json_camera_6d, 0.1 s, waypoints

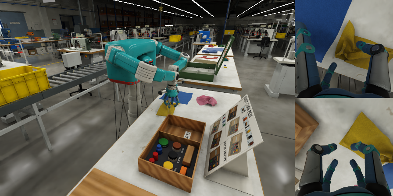R 168 49 1088, 1 90 43, 44 -39 81, 46, tips 0 -29 123, 29 0 123, 0 30 123, -29 0 123. L 206 -31 1278, 1 90 43, 75 28 -60, 65, tips 0 44 123, 92 0 112, 0 -34 123, -94 0 110. Base. Camera 616, -1 -90 -43
{"right": {"position": [0.168, 0.049, 1.088], "rotation": [-0.899, -0.179, 0.400, 0.438, -0.393, 0.809], "gripper": 0.046, "thumb": [0.000, -0.029, 0.123], "index": [0.029, 0.000, 0.123], "middle": [0.000, 0.030, 0.123], "ring": [-0.029, 0.000, 0.123]}, "left": {"position": [0.206, -0.031, 1.278], "rotation": [0.658, -0.332, 0.676, 0.753, 0.276, -0.598], "gripper": 0.065, "thumb": [0.000, 0.044, 0.123], "index": [0.092, 0.000, 0.112], "middle": [0.000, -0.034, 0.123], "ring": [-0.094, 0.000, 0.110]}, "base": [0.000, 0.000, 0.000]}

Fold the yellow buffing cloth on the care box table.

{"right": {"position": [0.168, 0.049, 1.088], "rotation": [-0.902, -0.183, 0.391, 0.432, -0.396, 0.810], "gripper": 0.046, "thumb": [0.000, -0.029, 0.123], "index": [0.029, 0.000, 0.123], "middle": [0.000, 0.029, 0.123], "ring": [-0.029, 0.000, 0.123]}, "left": {"position": [0.205, -0.028, 1.279], "rotation": [0.699, -0.316, 0.642, 0.715, 0.295, -0.634], "gripper": 0.053, "thumb": [0.000, 0.038, 0.123], "index": [0.096, 0.000, 0.108], "middle": [0.000, -0.026, 0.123], "ring": [-0.096, 0.000, 0.109]}, "base": [0.001, 0.000, -0.001]}
